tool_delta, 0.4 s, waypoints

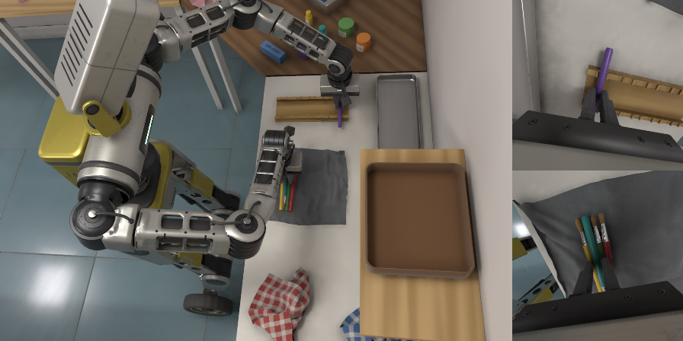R -124 1197 593, 0 100 0, 99 0 -11, 18. L 53 1192 831, 0 100 0, -99 0 11, 10. Base. Camera 1222, -15 88 46, 98 17 0

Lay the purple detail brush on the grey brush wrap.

R485495477 L516508472500500500498
